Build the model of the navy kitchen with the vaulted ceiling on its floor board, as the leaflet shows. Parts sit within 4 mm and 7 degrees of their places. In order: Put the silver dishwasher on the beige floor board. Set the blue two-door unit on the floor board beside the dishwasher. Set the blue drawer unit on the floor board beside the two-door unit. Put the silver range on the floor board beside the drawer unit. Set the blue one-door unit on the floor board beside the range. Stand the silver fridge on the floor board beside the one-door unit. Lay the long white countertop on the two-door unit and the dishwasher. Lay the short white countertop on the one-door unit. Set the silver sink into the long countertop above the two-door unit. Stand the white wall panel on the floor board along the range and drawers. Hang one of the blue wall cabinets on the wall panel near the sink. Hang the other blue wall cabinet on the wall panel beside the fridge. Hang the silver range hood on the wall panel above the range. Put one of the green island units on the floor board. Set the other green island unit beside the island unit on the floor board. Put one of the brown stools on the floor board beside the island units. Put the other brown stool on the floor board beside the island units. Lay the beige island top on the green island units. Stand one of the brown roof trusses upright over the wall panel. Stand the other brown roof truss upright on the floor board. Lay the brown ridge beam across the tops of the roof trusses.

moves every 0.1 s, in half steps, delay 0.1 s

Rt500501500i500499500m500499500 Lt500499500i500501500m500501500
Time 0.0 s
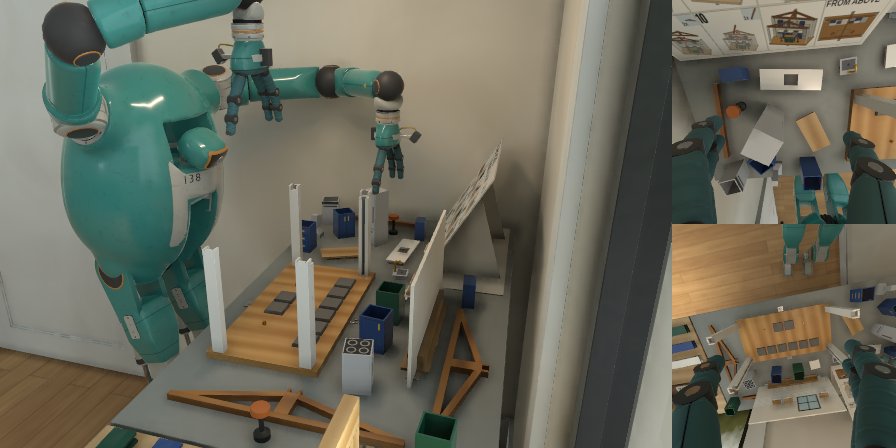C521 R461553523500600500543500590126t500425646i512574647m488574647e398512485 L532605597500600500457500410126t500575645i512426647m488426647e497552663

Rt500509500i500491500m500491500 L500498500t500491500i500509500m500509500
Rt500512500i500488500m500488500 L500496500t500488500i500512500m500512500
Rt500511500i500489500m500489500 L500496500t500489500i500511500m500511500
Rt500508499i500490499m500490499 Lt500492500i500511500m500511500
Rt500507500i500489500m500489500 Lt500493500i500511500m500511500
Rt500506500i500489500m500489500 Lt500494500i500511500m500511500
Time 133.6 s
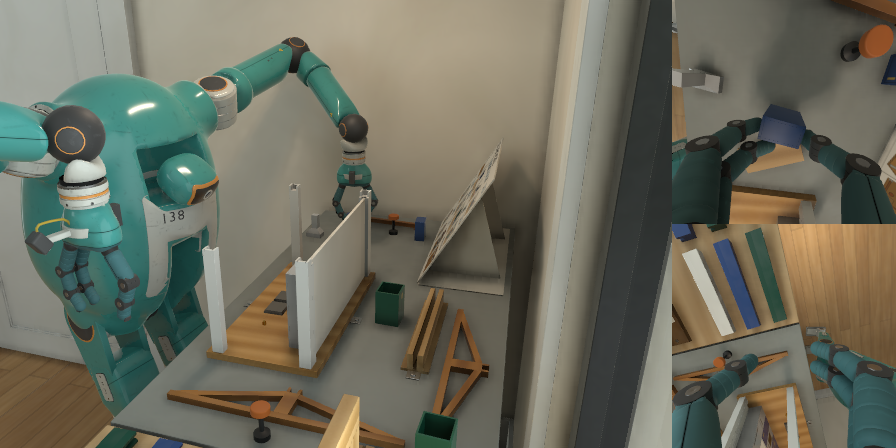C521 R420598423500600500413500549057t500463645i512537646m488537646e346531410 L513626604502600501598498480031t500525645i512470647m488484644e468531654

L493392453502532500500t500497499i500510498m500495501
L492400435502544500500t500498499i500509498m500495501
L492408423500554502500t500498500i500508499m500496501
L489414412500560502500t500496500i500510498m500498501
L487420408500562500500t500493499i500512498m500501500e552486457
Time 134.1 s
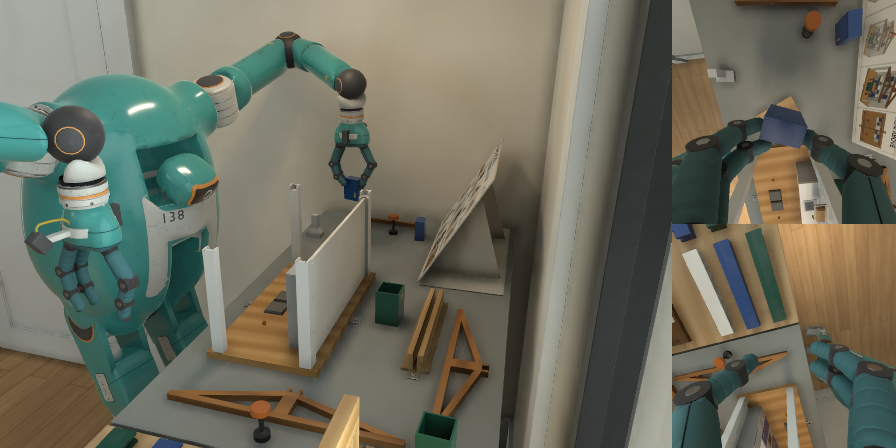C521 R420598423500600500413500549057t500463645i512537646m488537646e346531410 L511598588502600500584499445036t500527645i512471647m488478646e473529650

L486426402500566500500t500492498i500511498e558476445
L488432398498568500500i500509498
L486454394500570502500t500494498i500508498m500499500
L487472390500574502500t500496499i500507498
L487502388498576502500t500497499m500498500
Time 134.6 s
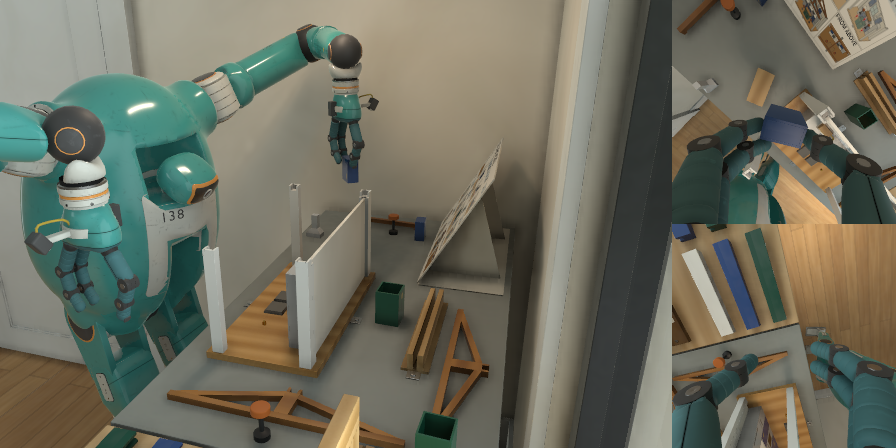C521 R420598423500600500413500549057t500463645i512537646m488537646e347531410 L506581560502600499533499406035t500527645i512471647m488479646e490523631

L486530396498570502500e553498411
L487560424498550500500t500495499i500509498m500500501
L494576459498528500500t500492498i500510498m500502500
L495574485498512500500t500490498i500511498m500504500
L498556498t500491498m500503499
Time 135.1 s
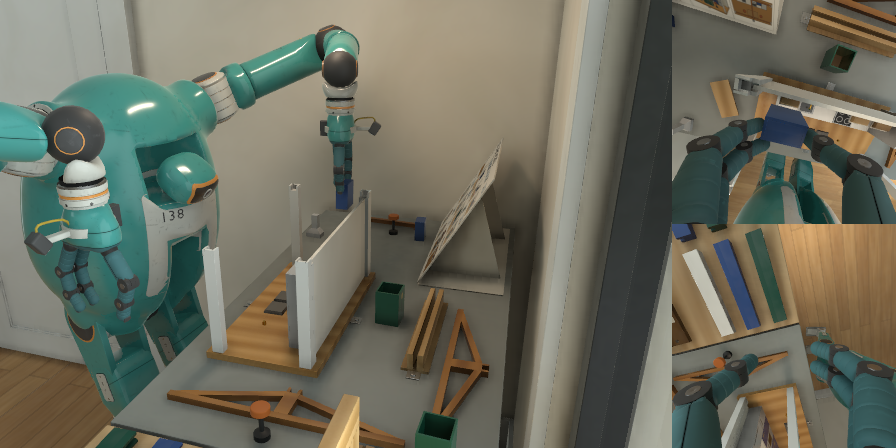C521 R420598423500600500413500549057t500463645i512537646m488537646e347531410 L503594540500600499487499401035t500527645i512472647m488478646e500527615

L500532500498500500500t500493498i500510498m500501499
L500514500t500496499i500509498m500498500
Lt500497499i500508498
Lt500498500i500507499m500497501
hold
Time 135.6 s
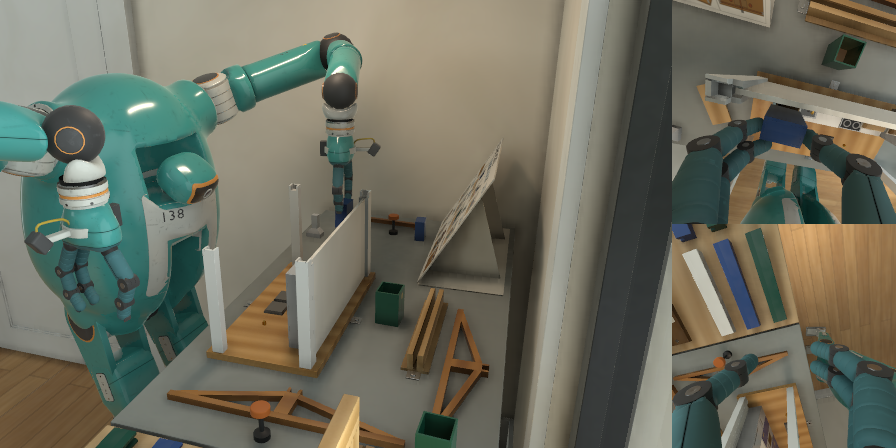C521 R420598423500600500413500549057t500463645i512537646m488537646e346531410 L503600540501600498486498401035t500527645i512471647m488479646e500529615

Lt500495499i500509498m500499500
L500500500i500508498
Li500507499
Lt500495499
hold
L502500498i500507498
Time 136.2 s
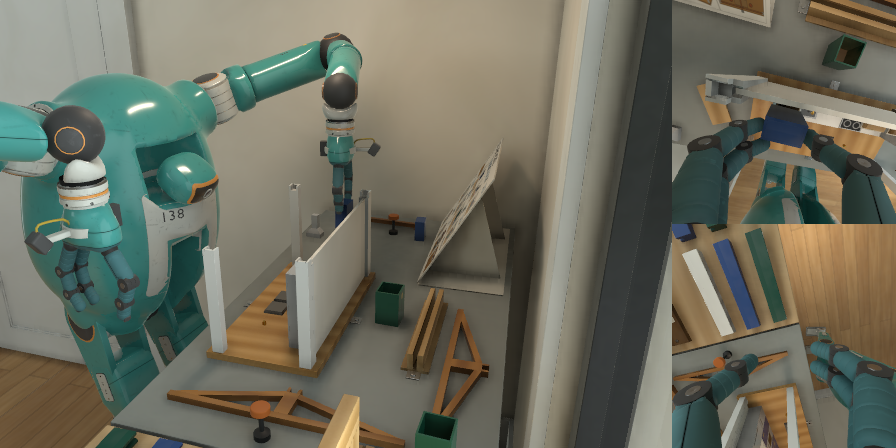C521 R420598423500600500413500549057t500463645i512537646m488537646e346531410 L503600540501600498487498401036t500528646i512472647m488477646e500529615

L511502491500496498500t500496499
L520506484500492496500m500499500
L515510487
L505512494t500495499i500508498
L500512500t500494498m500501500
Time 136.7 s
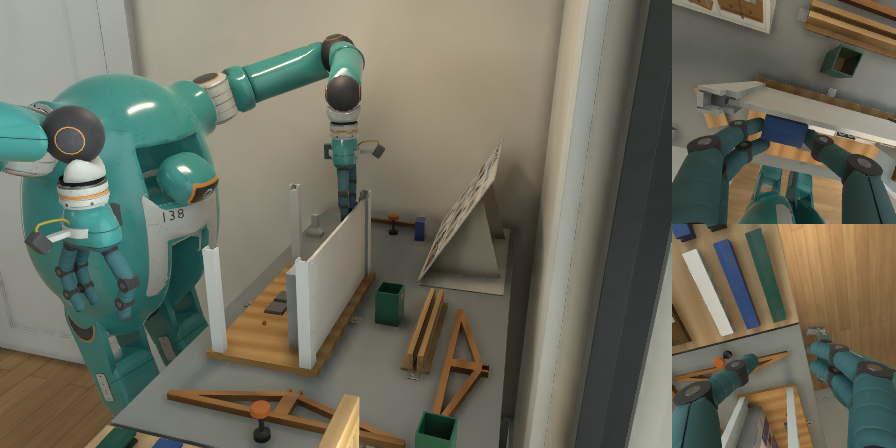C521 R420598423500600500413500549057t500463645i512537646m488537646e346531410 L506602537502600498490499401036t500528646i512472647m488477646e502530612

L500512502t500493498i500509498m500502500
L500510500
L500508500
L500504500
Li500508498
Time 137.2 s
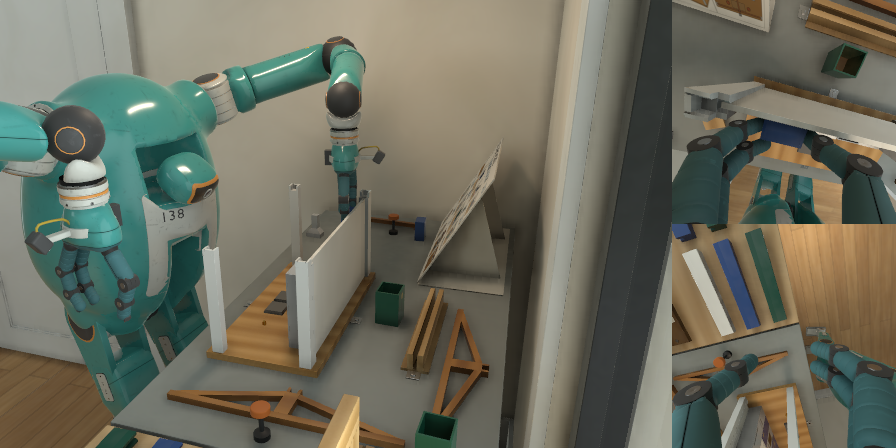C521 R420598423500600500413500549057t500463645i512537646m488537646e346531410 L506605537502600498490499401035t500527646i512472647m488478646e502531612

Lt500494499
hold
Lt500496499i500506499
Lt500499500i500502500
Lt500501500i500499500m500499500
Lt500502500i500498500m500497500
Lt500503500i500497500m500496500
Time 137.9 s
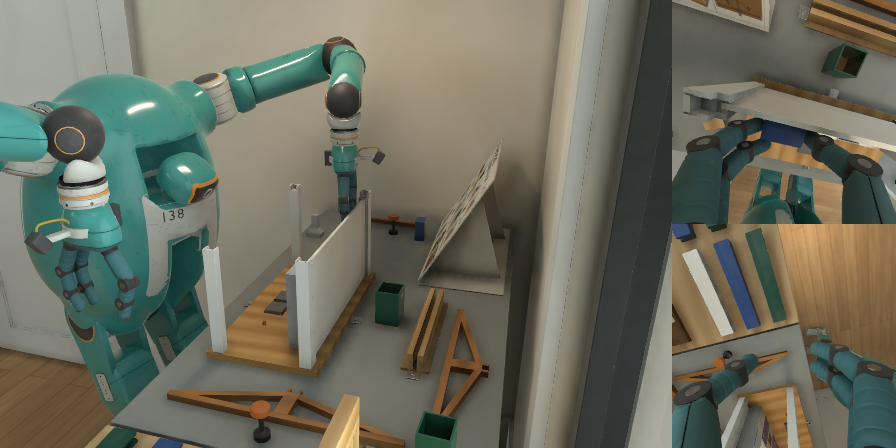C521 R420598423500600500413500549057t500463645i512537646m488537646e346531410 L506605537502600498490498401038t500529646i512470647m488478646e502531612

Lt500504500i500496500m500495500
Lt500508500i500493500m500488501
hold
Lm500491501
Li500499500
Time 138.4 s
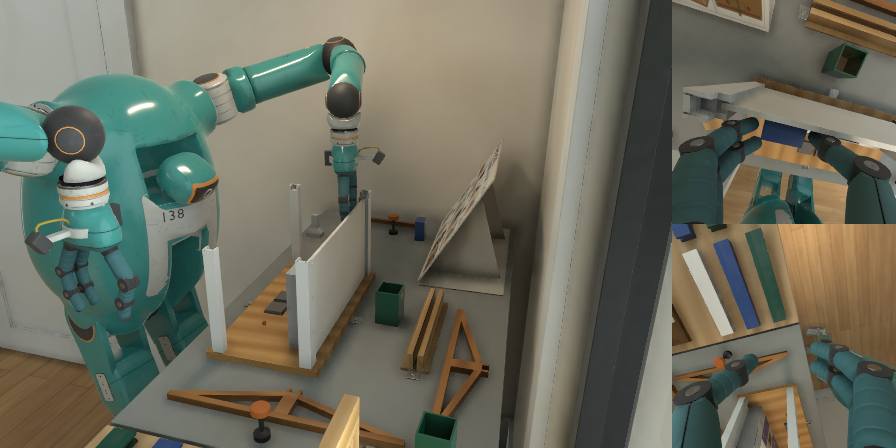C521 R420598423500600500413500549057t500463645i512537646m488537646e346531410 L506605537502600498490498401055t500537646i512463647m488466647e502531612

Lm500498500
L500498500
L500494500
L500476500
L504456502e492474503
L514440519
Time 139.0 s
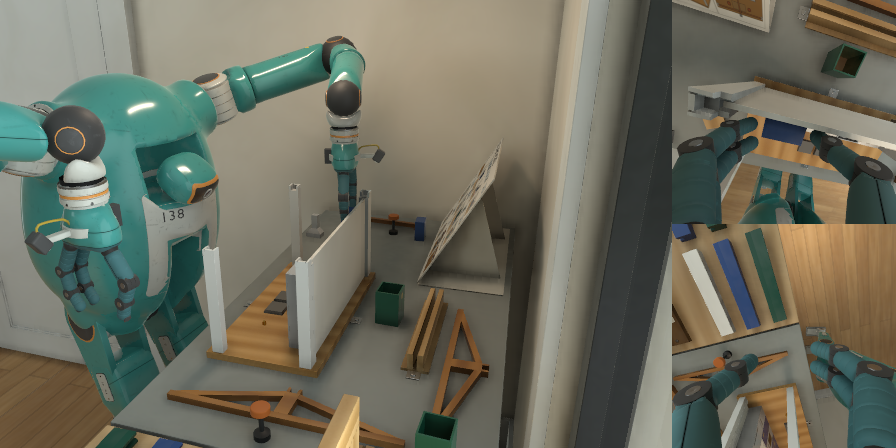C521 R420598423500600500413500549057t500463645i512537646m488537646e346531410 L506601537502600498490498401057t500538646i512463647m488464647e501529613

L528438541502498500500
L544452567
L556476588
L561492594
L563502597500498500500
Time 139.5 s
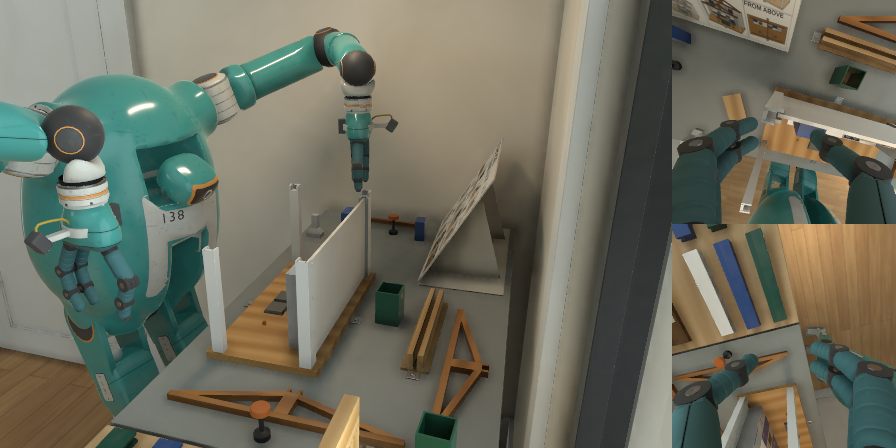C521 R420598423500600500413500549057t500463645i512537646m488537646e346531410 L517589554502600498491499400057t500538646i512463647m488464647e493527628

L563514597
L561522594502498500500
L561530592e477506530
L562534588
L561538590
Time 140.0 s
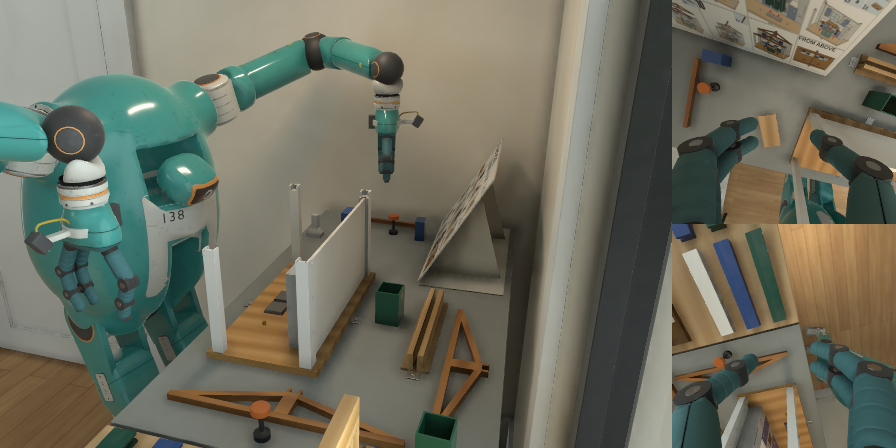C521 R420598423500600500413500549057t500463645i512537646m488537646e346531410 L534595580501600499492499400057t500538646i512463647m488464647e486530639

L557542590502498500500
L558542588
L558546588
L554554584
L551560577500498498500
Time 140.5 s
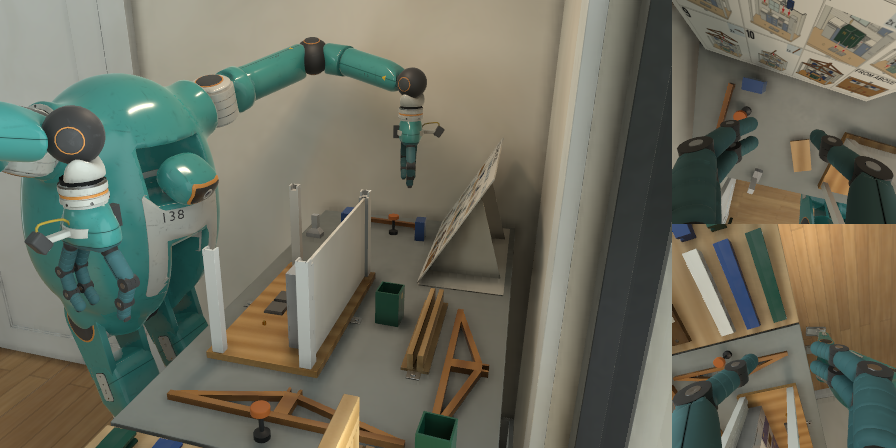C521 R420598423500600500413500549057t500463645i512537646m488537646e346531410 L550606604501600500493500400057t500538646i512463647m488464647e486534641

L537568556
L523572532
L509562513500500500500e515516487
L502548504
L500526498
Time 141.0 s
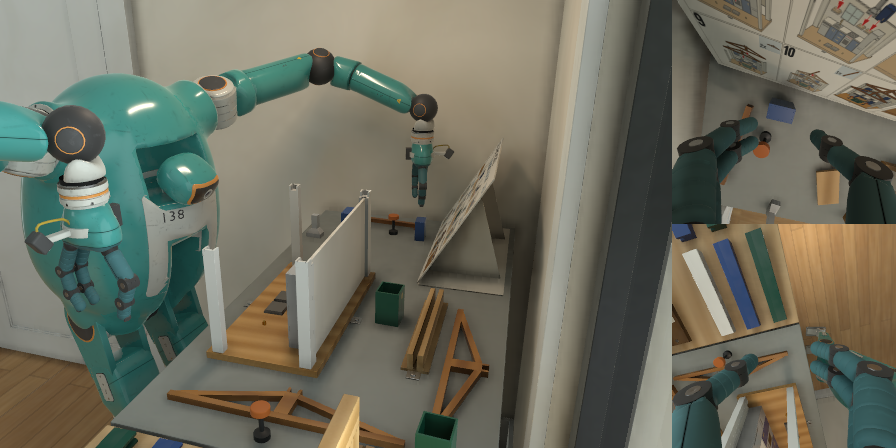C521 R420598423500600500413500549057t500463645i512537646m488537646e346531410 L557624615501600499494500400057t500538646i512463647m488464647e490540638

L500514500
hold
L500502500
hold
hold
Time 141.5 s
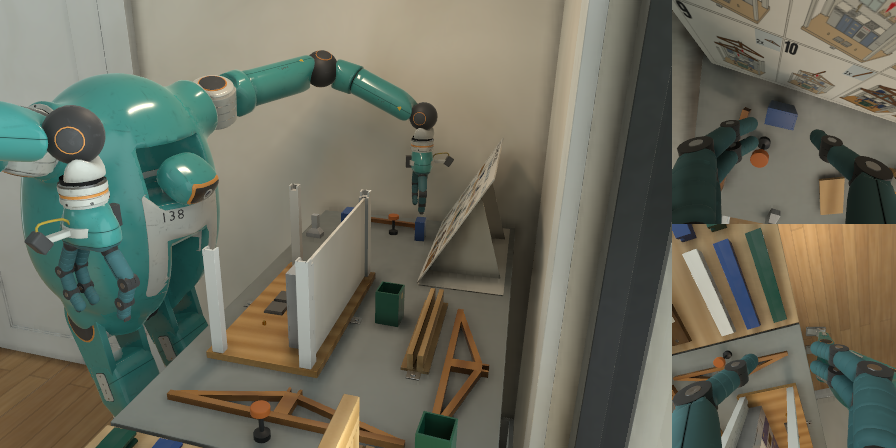C521 R420598423500600500413500549057t500463645i512537646m488537646e346531410 L557627615501600500494500400057t500538646i512463647m488464647e490541637

hold
L496518502
L493538505
L493546505
L497544506
L498536504
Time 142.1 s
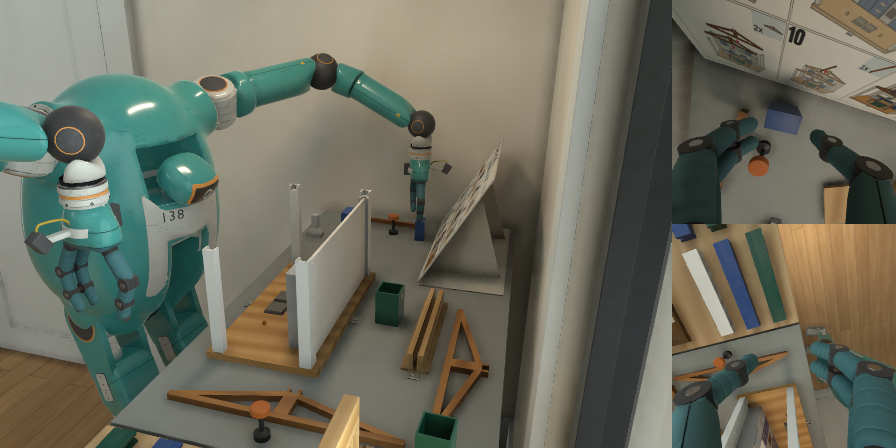C521 R420598423500600500413500549057t500463645i512537646m488537646e346531410 L556634616501600500494500400057t500538646i512463647m488464647e491544637

L498526502
L500514500
hold
L500500500
hold
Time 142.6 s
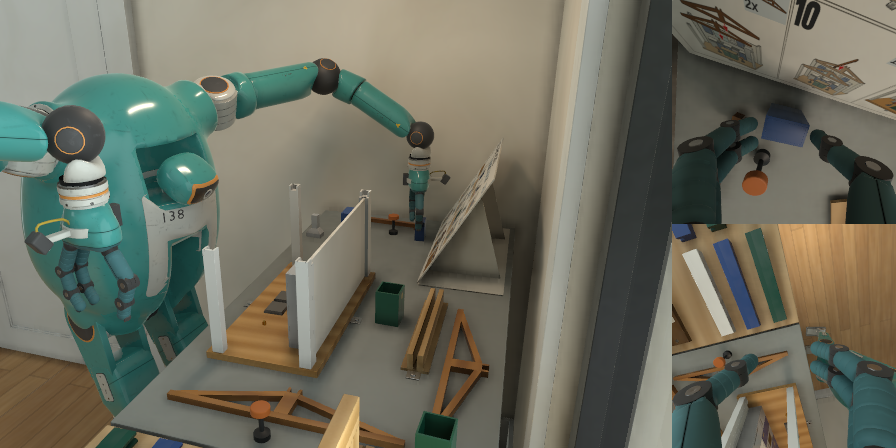C521 R420598423500600500413500549057t500463645i512537646m488537646e346531410 L556639616501600500494500400057t500538646i512463647m488464647e492545636

Lt500496500i500505500m500504500
Lt500492500i500508500m500507500
Lt500495499i500504499m500504499
Lt500497500i500504500m500503500
Lt500495500i500506500m500505500
Li500505500
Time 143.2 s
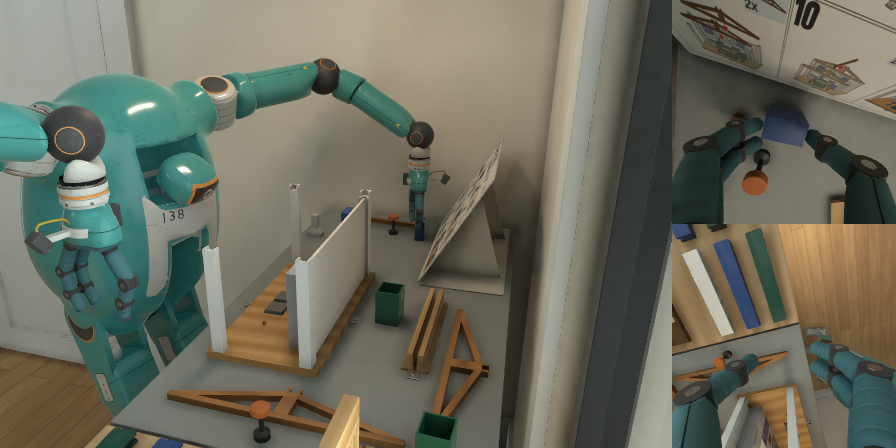C521 R420598423500600500413500549057t500463645i512537646m488537646e346531410 L556639616502600500494500400044t500531646i512470647m488470647e492545636

Lt500495500i500504500m500505500
Lt500495498i500504498m500502499
Lt500490497i500510497m500506498
Lt500486495i500513496m500508497
L500496500
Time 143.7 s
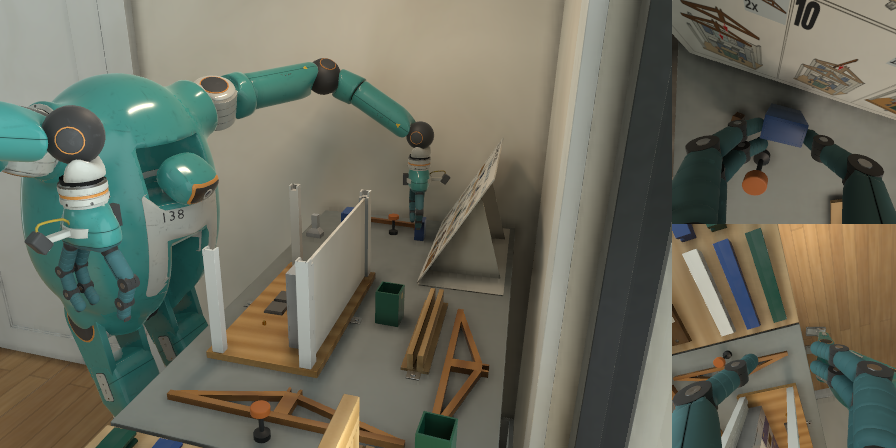C521 R420598423500600500413500549057t500463645i512537646m488537646e346531410 L556639616502600500494500400035t500526645i512471647m488478645e492545636

L500476500i500514497
L500450500t500489497i500516496m500503500
L500424498
L500404496502500500500t500490498
L492394483t500491498i500514497m500500501
